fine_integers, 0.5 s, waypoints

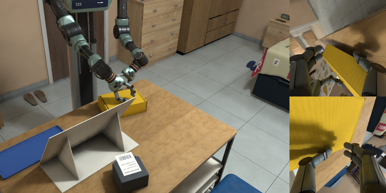R 657 19 101, 23 59 -77, -14 81 58, 29, tips 0 -23 145, 12 23 146, -12 23 146. L 486 21 57, 21 -78 -59, 31 62 -72, 80, tips 0 49 145, 12 -48 147, -12 -48 146. Base. Camera 1782 -558 955, -71 43 -56, 47 88 7
65749,1912,10077,-885,27355,9020,2854,0,-2275,14455,1151,2297,14633,-1152,2283,14643,48635,2140,5714,2682,25258,-12064,7991,0,4904,14546,1151,-4791,14679,-1151,-4802,14635,0,0,0

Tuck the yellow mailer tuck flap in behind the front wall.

66089,1830,9710,-849,27459,9073,4844,0,-4172,14852,1151,2329,14642,-1152,2374,14619,50777,2246,7774,2546,25436,-12038,8670,0,5444,14523,1151,-4824,14679,-1152,-4835,14635,7,-4,0
